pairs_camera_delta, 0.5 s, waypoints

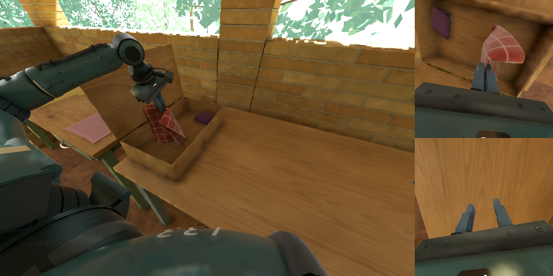R 504 123 309, 1 60 80, 15 -79 59, 38. L -172 -117 530, 14 53 84, -44 79 -42, 3. Base. Head 28 42. Camera 507, 0 -74 -67

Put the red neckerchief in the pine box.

R: position x=+0 y=+0 z=+0 | L: position x=-5 y=+29 z=+42 rotation rx=-4.1 ry=-1.6 rz=+1.7 grip=+2 | base forward=+0 left=+0 turn_left=+0.0
